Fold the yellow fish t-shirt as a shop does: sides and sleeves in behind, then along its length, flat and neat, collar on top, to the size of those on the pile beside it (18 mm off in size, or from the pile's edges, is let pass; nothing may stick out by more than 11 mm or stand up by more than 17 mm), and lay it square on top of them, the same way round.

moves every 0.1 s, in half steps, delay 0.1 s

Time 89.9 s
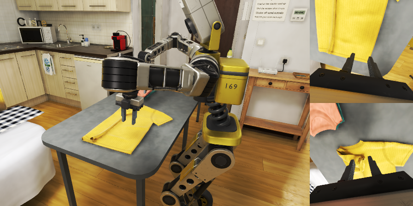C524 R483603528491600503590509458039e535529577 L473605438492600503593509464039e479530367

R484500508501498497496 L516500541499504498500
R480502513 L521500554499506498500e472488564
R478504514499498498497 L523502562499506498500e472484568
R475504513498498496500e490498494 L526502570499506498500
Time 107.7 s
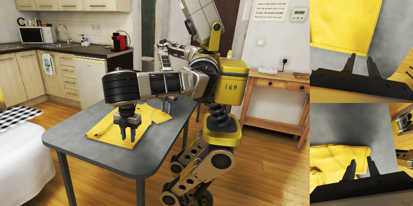C524 R520623499499600500584501445033e517539565 L474623428500600500593500464035e480537363

hold
R486494507
R471486515499500498503
R462482517499502498500
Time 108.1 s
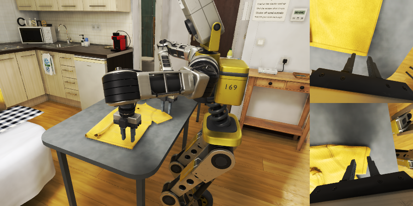C524 R518622500500600500584500445033e519538567 L474623428500600500593500464035e480537363

R456482520
R450484525500504500500
R445486528
R439490531e513486509
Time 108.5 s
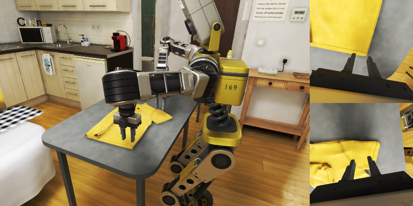C524 R508618505501600500582499443036e524535570 L474623428500600500593500464035e480537363

R434496534
R432500535500502500500
R432500535
R436500533
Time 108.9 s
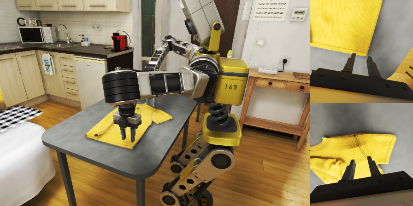C524 R494618512501600500582499442036e525534571 L474623428500600500593500464035e480537363

R440502528
R451504523
R460508518
R470520515
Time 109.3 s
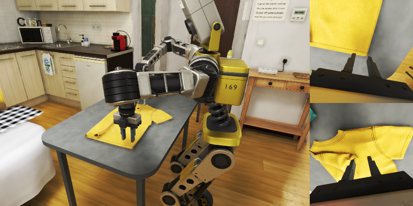C524 R482618518501600500582499442036e524536570 L474623428500600500593500464035e480537363

R479530511e486512489
R489522505
hold
hold
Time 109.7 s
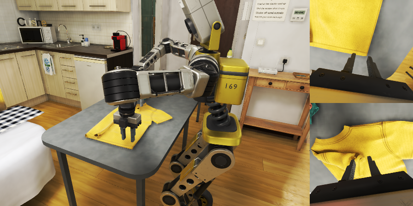C524 R478623520501600500582499443036e522537569 L474623428500600500593500464035e480537364

hold
R500512500
R500524500501500502500
R501528502
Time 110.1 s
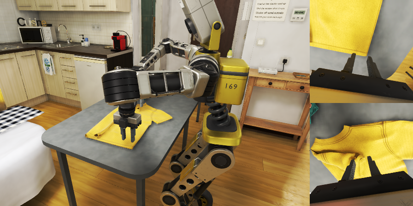C524 R478624520500600500582500443036e521539569 L474623428500600500593500464035e480537364

R501524502
R501520502
R500514500
R500506500
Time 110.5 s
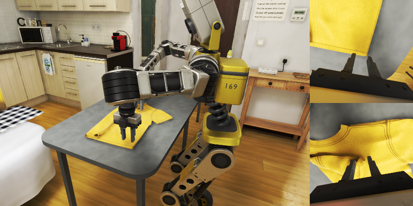C524 R479629520500600500582500442036e521541568 L474623428500600500593500464035e480537364

hold
R500500500500500500488
hold
hold
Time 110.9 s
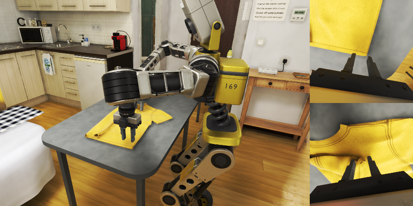C524 R479630520500600500582500442024e521541568 L474623428500600500593500464035e480537364

R500500500
R500500500500500500490
R500500500500500500490
R500500500500500500497
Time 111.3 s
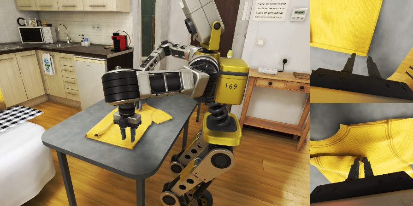C524 R479630520500600500582500442014e521541568 L474623428500600500593500464035e480537364

hold
hold
hold
R500500500500500500494
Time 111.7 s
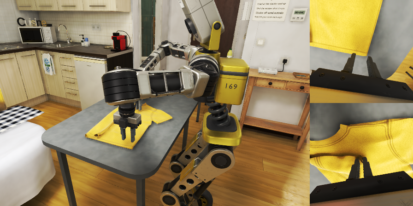C524 R479630520500600500582500442011e521541568 L474623428500600500593500464035e480537364

R500500500500500500494
hold
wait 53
R500492500502500504500
R503482501504502507500
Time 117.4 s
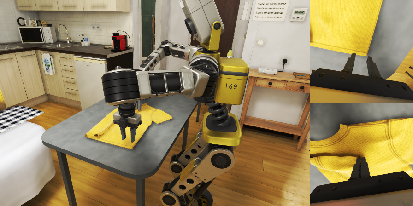C524 R479629520499600501582501443003e521541568 L474623428500600500593500464035e480537364

R505474502505502509500
R505470502505502511500
R504472500506504512500
R504476500505504515500
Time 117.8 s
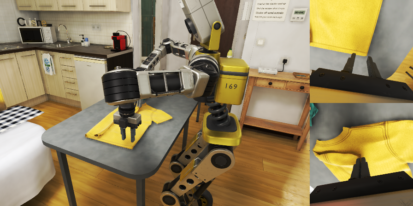C524 R480623520491599505580510441003e523537570 L474623428500600500593500464035e480537364

R506484499505504515500
R506492499505504515500
R508498498506504517500e503492501
R508500498506506517500
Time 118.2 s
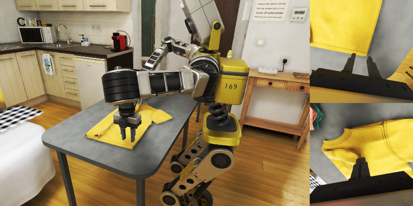C524 R481621520479597510576523439003e525535571 L474623428500600500593500464035e480537364

R507502496506506517500 L500500500
R509506495506506517500
R510510497506506517500
R508514498505506515500
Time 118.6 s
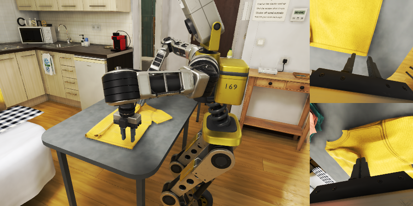C524 R483622520467593515570535437003e524537571 L474623428500600500593500464035e480537364

R507516496505504513500
R507516496504504512500
R507514496503502510500
R505512497504502507500
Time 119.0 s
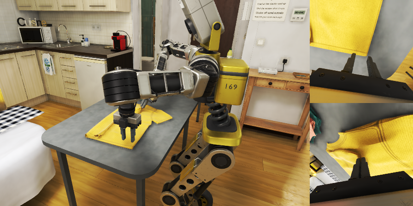C524 R484625519459589519564543437003e522541570 L474623428500600500593500464035e480537364

R502508499503502505500
hold
hold
hold
R498504501
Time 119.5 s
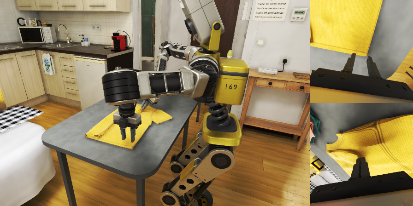C524 R485626519457588520563545437003e521542569 L474623428500600500593500464035e480537364

R496506502501500502500
R496510505
R494510505502500504500
R489508505
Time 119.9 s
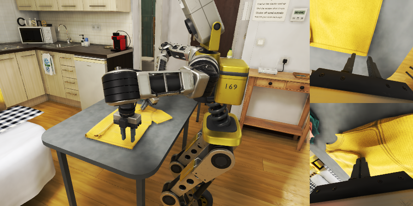C524 R484628519456587521562547437003e521544569 L474623428500600500593500464035e480537364

R489504505
R489502505
R488502506e501494502
R486500507e501494502
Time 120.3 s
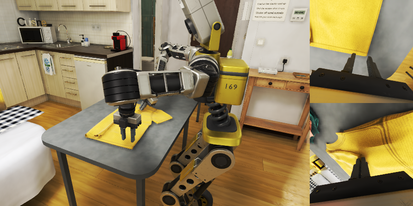C524 R481629521456587521562547437003e521544569 L474623428500600500593500464035e480537363

R488500506e500496500
R491500505e500498500
R493502504e500500500
Re499500498
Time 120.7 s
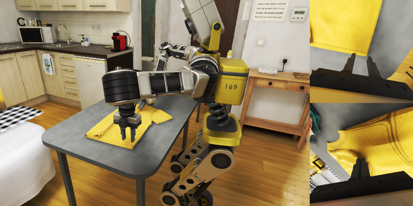C524 R479629522456587521562547437003e521543569 L474623428500600500593500464035e480537364

hold
hold
hold
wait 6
R507498496499500503500
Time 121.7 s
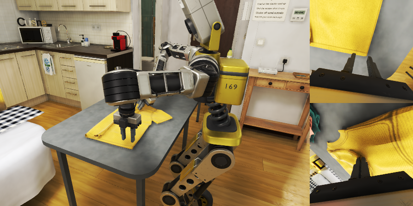C524 R479629522456587521562547437003e521543569 L474623428500600500593500464035e480537364

R514498493
R518498491
R516498492
R512500494
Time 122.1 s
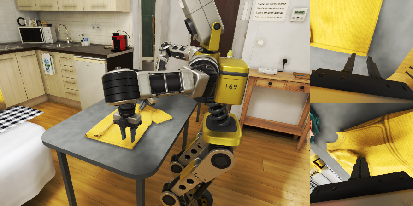C524 R482628520455587521561547437003e522544569 L474623428500600500593500464035e480537364

R511500495500500500511
hold
R504498498500500500510
R504500495
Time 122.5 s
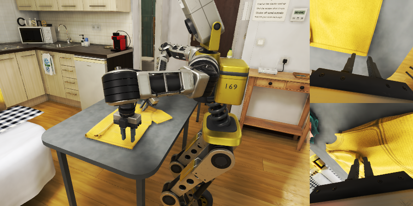C524 R484628519455587521561547437022e521544569 L474623428500600500593500464035e480537364

R506500495
R513500491
R521498485
R528498479e486504487
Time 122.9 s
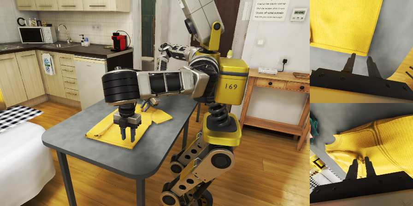C524 R487628517455587521561547437022e520545568 L474623428500600500593500464035e480537364

R530496480e486502487
R524492485500498496500
R517488489497498490503
R514486493495498487500
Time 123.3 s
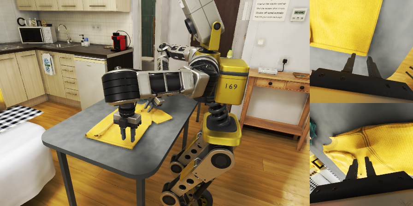C524 R492626514457588520563545437024e519544567 L474623428500600500593500464035e480537364

R516484492493498486503
R521484489495498485500
R522484486494498483500
R526488485493496481500
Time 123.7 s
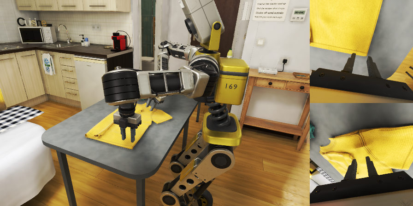C524 R496623511467593515569534436027e521541568 L474623428500600500593500464035e480537364

R532492484493496481504
R538494483493494481500
R545494482493494481500e503490501
R546496481493496481500
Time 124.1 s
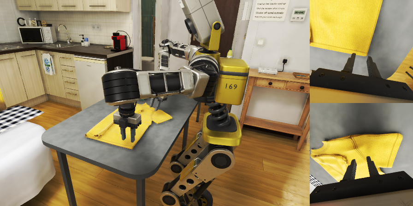C524 R504621508480598508575521438031e522539569 L474623428500600500593500464035e480537364

R548498480493496481503
R546498481493494481500
R545500482494494483500
R541508484494496488500
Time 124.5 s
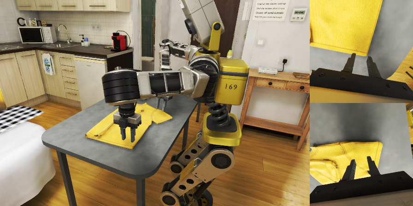C524 R514621503494600503580507440034e522539569 L474623428500600500593500464035e480537364

R537518484495496491500
R531526486496496493500
R528526488497496495500e487516488
R517516494e491508491
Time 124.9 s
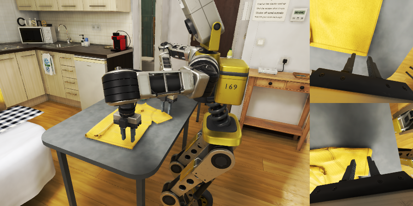C524 R521626500499600500581501442034e520544567 L474623428500600500593500464035e480537364

hold
hold
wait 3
R498500501
hold
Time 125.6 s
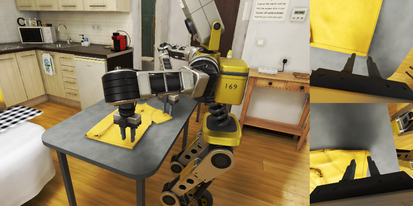C524 R522626500499600500582500442034e519544567 L474623428500600500593500464035e480537364

hold
hold
R500504500 L500504500
R503506501 L498510501
R505508502501498497500 L499516503
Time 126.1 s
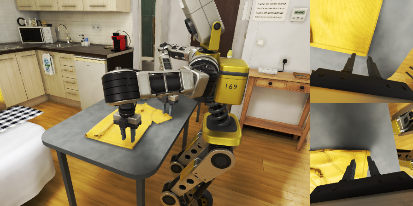C524 R522627500499600500582501442034e519545567 L474624429500600500593500464035e480538364

R505510502 L499518503
R504512500 L498520501
R503512501 L500522500500498500500
R501512502 L500522500
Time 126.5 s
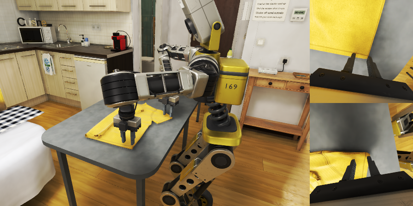C524 R523629500500600500582500443034e519546567 L473628429500600500593500464035e479540365

R501512502 L500520500
R500510500 L500514500
R500508500 L500512500e501516497
hold
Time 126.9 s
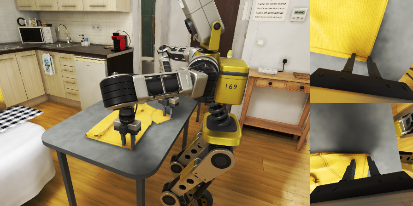C524 R523632500500600500582500443034e519548567 L473632429500600500593500464035e478542366

R500502500
hold
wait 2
R500502500 L500504500
R500504500 L500506500
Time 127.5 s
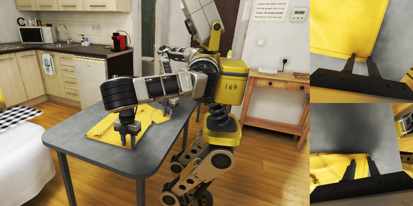C524 R523632500500600500582500443034e519548567 L473632429500600500593500464035e478543366

R500506500 L500506500
R500508500 L500508500
hold
R500506500
L500506500
hold
R500504500
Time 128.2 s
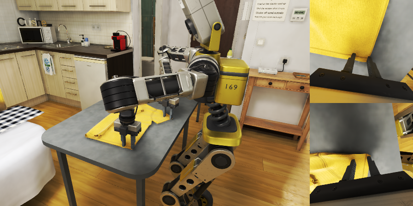C524 R523632500500600500582500443034e519549567 L473632429500600500593500464034e478543366

R500504500500500500492 L500504500500500500493
hold
L502506499
R500506500
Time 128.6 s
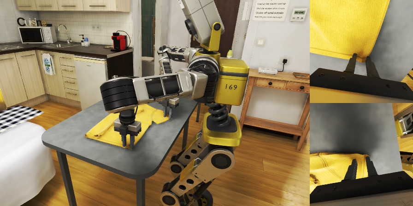C524 R523632500500600500582500443026e519549567 L473632429499600500593501464028e478543366

R500506500500500500494 L502506499499500498494
hold
R498506501500500500493 L501506497499500498492
L501508497
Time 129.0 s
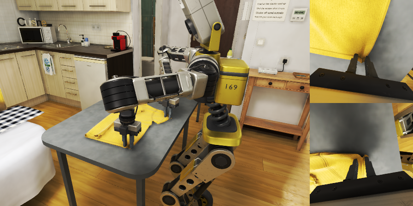C524 R523632500500600500582500443014e519549567 L473632429500600500593500464014e478543366

R498504501500500500495 L502508499500500500495
hold
R498506501500502500495 L502506499501500497495
R498506501502502499495 L501508497501500497495
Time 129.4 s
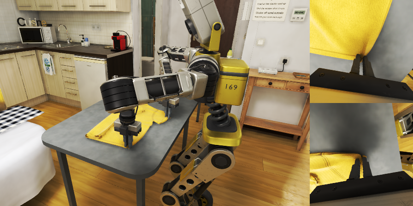C524 R523632500500600500582500443004e519549567 L473632429499600500593501464005e478543366

hold
R500506500500500500500 L501506497
hold
R500506500500500500490 L502508499499500498490
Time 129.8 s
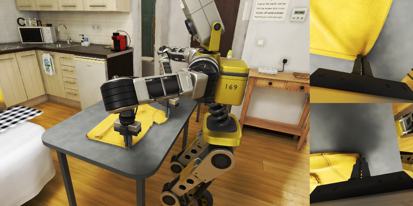C524 R523632500500600500582500443004e519549567 L473632429500600500593500464005e479543365

hold
R498504501
hold
R498506501 L501506497
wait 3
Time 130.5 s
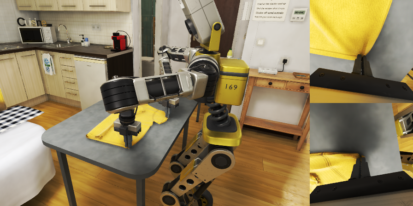C524 R523632500500600500582500443004e519549567 L473632429500600500593500464004e479543365

hold
R498498501499500498500 L502506499499500498500
R496490502498498496500 L500502500498500496500
R493484504497498495500 L499500498497500495500
R493480504497498495500 L499496498497500495500
R493478504497498495500 L498494501497500495500
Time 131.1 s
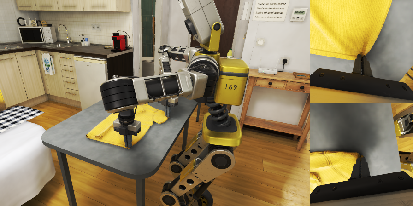C524 R522630501503600499583497444003e521546568 L473632429503600499593497464004e478543366

R491476505497498495500 L496492502497500495500
R488474504497498495500 L496492502496500493500
R488474504496498493500 L496490502496502493500
R485474505496498493500 L496490502496502493500
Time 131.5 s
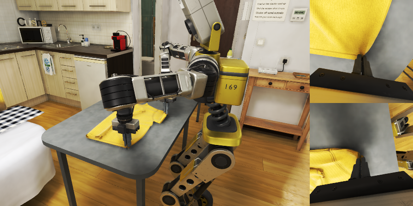C524 R520624502507600497583492445003e523541570 L473630429507600496593492464004e477542368

R484474508496496493500 L496490502496500493500
R483474506495496491500e512476510 L495492503495500491500
R481476507495496491500 L495492503495500491500
R478478509495496491500 L494492501495500491500
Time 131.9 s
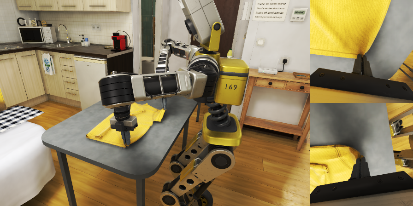C524 R517618503513599494584485448003e526537572 L472628430513599493592485464004e476541370

R478480509495496491500 L492492502495500491500
R472480512495494494500 L491492505495500491500
R469480514495494494500 L491492505495500491500
R465482515496494493500 L488492504495500491500
